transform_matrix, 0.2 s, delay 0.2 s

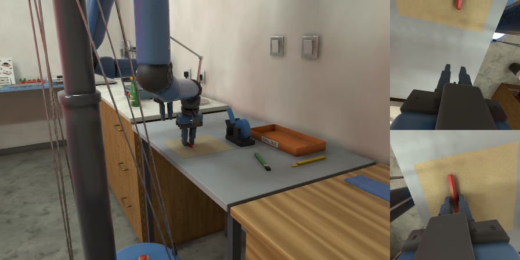R 274 28 20, 0 21 -98, 100 -1 0, 21. L 259 219 82, 0 0 -100, -100 1 0, 24. Base. Camera -231 -1085 426, 42 86 -28, 90 -44 -2
right matrix: 0.010 1.000 0.004 0.274 0.978 -0.011 0.210 0.028 0.210 0.002 -0.978 0.020; gripper: 0.021
left matrix: -0.010 -1.000 0.002 0.259 -1.000 0.010 -0.001 0.219 0.001 -0.002 -1.000 0.082; gripper: 0.024
base: 0.000 0.000 0.000

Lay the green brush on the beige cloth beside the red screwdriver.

right matrix: 0.035 0.999 0.009 0.285 0.981 -0.036 0.191 0.008 0.191 0.003 -0.982 0.059; gripper: 0.044
